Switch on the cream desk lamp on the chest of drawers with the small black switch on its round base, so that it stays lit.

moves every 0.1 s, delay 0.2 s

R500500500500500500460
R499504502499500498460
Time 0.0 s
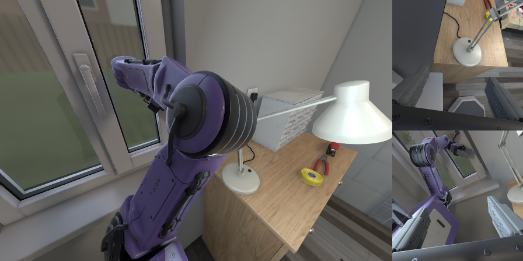C531 R583548257417507555553539575094e594542151 L487551358567573513538480410094e503516287

R498509507497500494460 L500500500
R496518513495500489460
R494526519492500484460
R493533524491501481478
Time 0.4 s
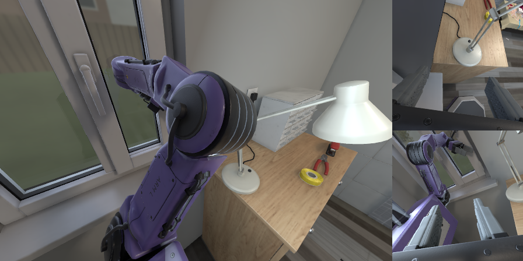C531 R583550259417513555555538574021e593540153 L487551358567573513538480410094e503516287

R494536527490501479500
R494537529490502479500
R493538530491502478500
R492540532491503478500
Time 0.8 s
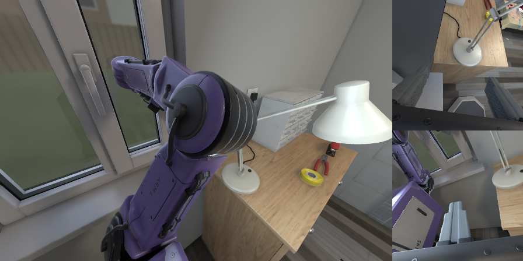C531 R581563269425539552565532569000e591533161 L487551358567573513538480410094e503516287

R492542535492503478500
R492543540493503478500
R491544545495504478500
R490544550497505478500
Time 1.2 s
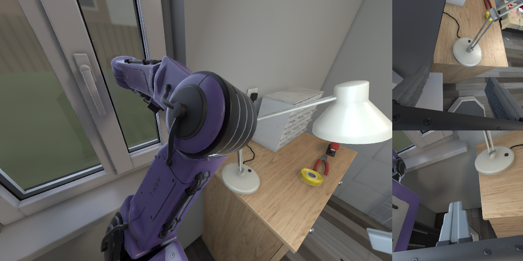C531 R578575279437559550572522566000e587526174 L487551358567573513538480410094e503516287

R489542553499505480500
R489538555501506482500
R489534558503506484500
R490530560505506486500
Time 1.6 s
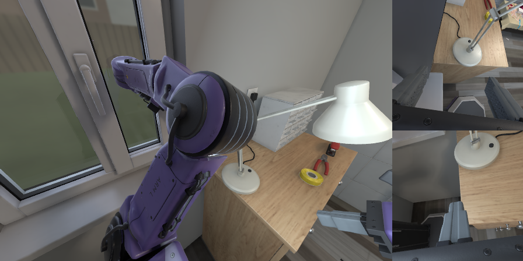C531 R575590296454573551578506562000e581522191 L487551358567573513538480410094e503516287

R490526563507506488500
R491522565508506490500
R491519566508507491500
R492516564508507492500
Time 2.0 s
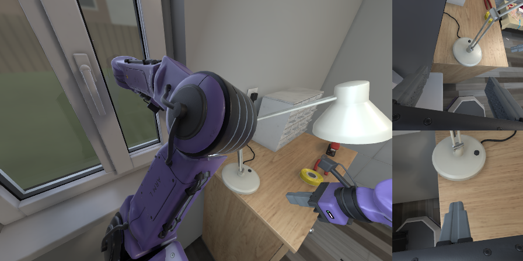C531 R571600319470576558582489556000e575525209 L487551358567573513538480410094e503516287

R492513559508506494500
R493509549507505495500
R494507539506504497500
R496504526504503498500
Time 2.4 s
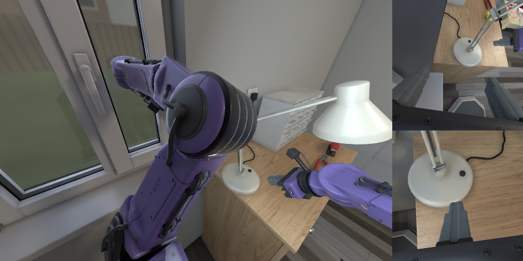C531 R569604336478573565584480550000e569532224 L487551358567573513538480410094e503516286

R498502514503502499500
hold
hold
hold
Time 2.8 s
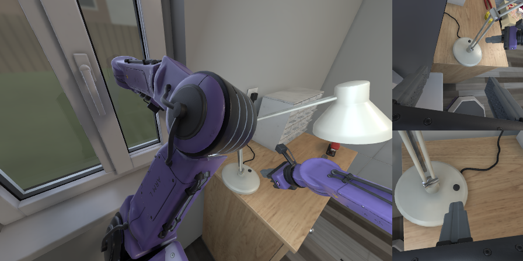C531 R568605343482571568585477548000e566535228 L487551358567573513538480410094e503516286

Re505502499
Re510504497
Re515506496
R501500500e518508495
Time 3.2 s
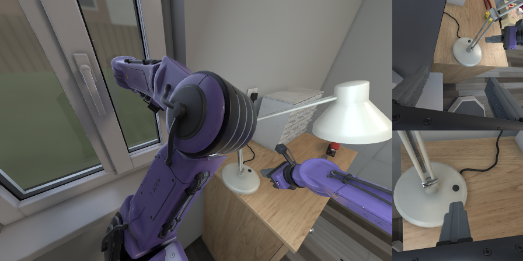C531 R568605343482571568585477547000e568535228 L487551358567573513538480410094e503516287

Re519509495
Re519510495
Re518511496
R498500508500500501500
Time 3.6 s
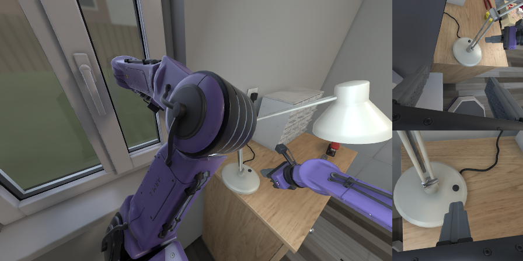C531 R568605343482571568585477547000e573538226 L487551358567573513538480410094e503516287

R494502517501501502500e504518511
R491505527
R489507533502502503500
R489511535
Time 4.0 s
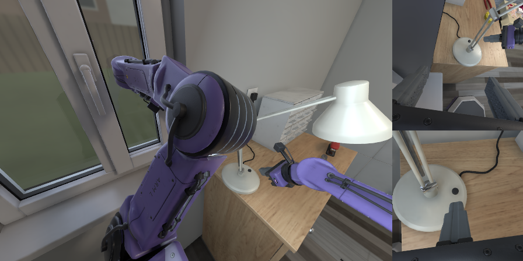C531 R566606349481570568586478547000e575544229 L487551358567573513538480410094e503516287

R489514533502502503500
R491517526
R494518517e496528514
R497518509e501521507
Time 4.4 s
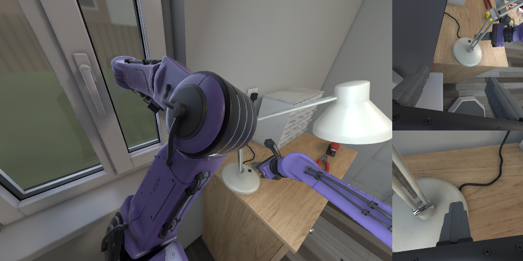C531 R563610358480569570587480545000e571554238 L487551358567573513538480410094e503516286

R499517503e504515503
R500513501e502509502
R500510500e501505500
R500504500e500501500
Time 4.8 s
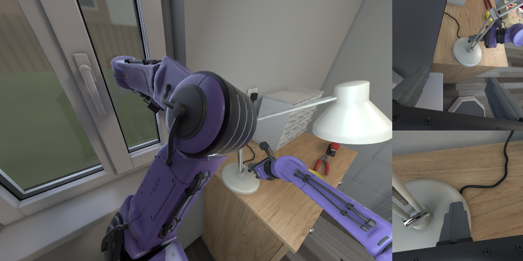C531 R562616360480569570587480545000e571560240 L487551358567573513538480410094e503516287

R500501500500500500500e499499500
R500494500
R500485500
R503479493
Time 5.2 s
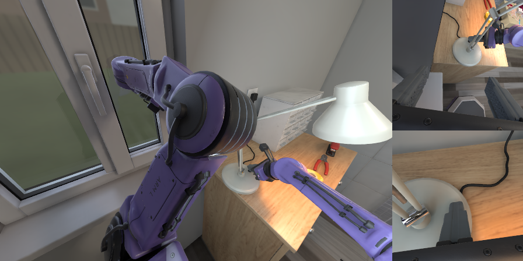C531 R563616360480568571587480544000e571560240 L487551358567573513538480410094e503516287

R506477484
R508477471501499500500
R508477463501498501500
R505482468
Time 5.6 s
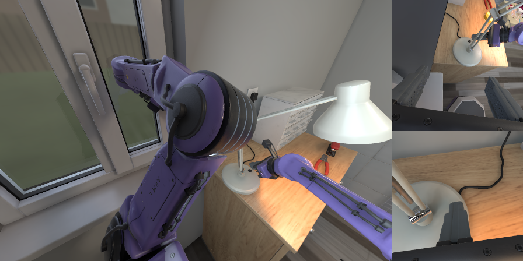C531 R564609356480568571587479544000e574552235 L487551358567573512538480410094e503516286

hold
hold
R499500499
hold
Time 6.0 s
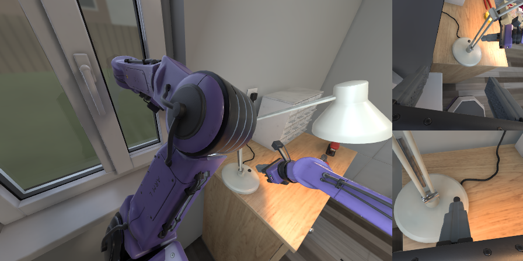C531 R565604348479567571587479545000e578545229 L487551358567573513538480410094e503516287

hold
R501494483501499500540
R499489467501497500540
R497485454502496500540
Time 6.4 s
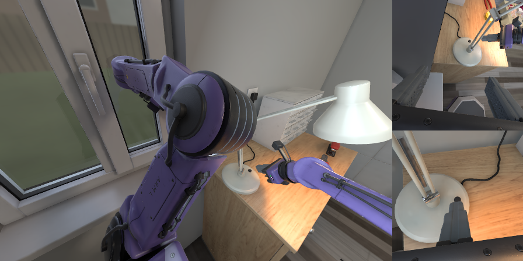C531 R565604347478567571587480546009e578545227 L487551358567573513538480410094e503516286

R495486451502496500540
R494489456502496501540
R495492465501497501516
R496496479
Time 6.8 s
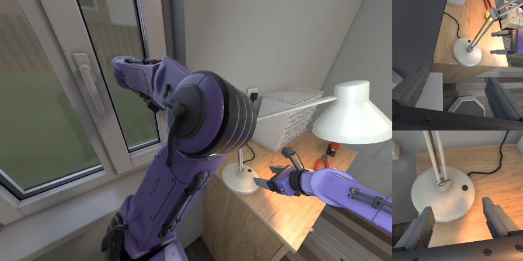C531 R564600332476565572585478548089e583536214 L487551358567573513538480410094e503516287

R498498490500498500500
R499500497500499500500
hold
hold
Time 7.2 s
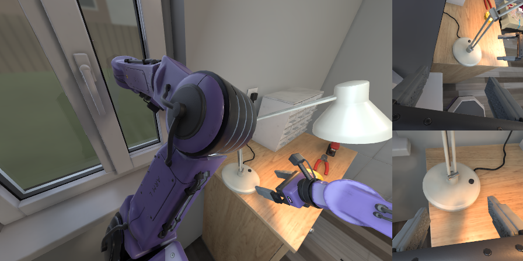C531 R563599327474565572584478550094e585534209 L487551358567573513538480410094e503516287

hold
hold
hold
hold
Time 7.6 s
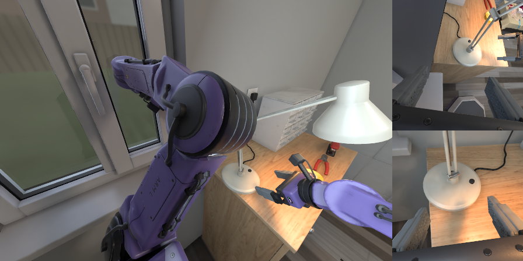C531 R563599327474565572584479550094e585534209 L487551358567573513538480410094e503516287

hold
hold
hold
hold
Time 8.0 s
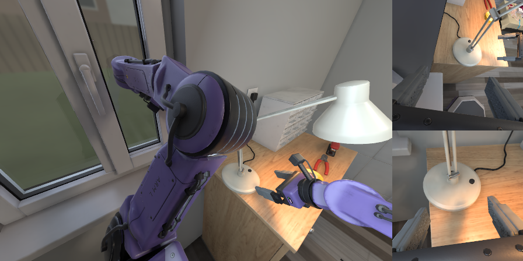C531 R563599327474565571584479550094e585534209 L487551358567573513538480410094e503516287

done
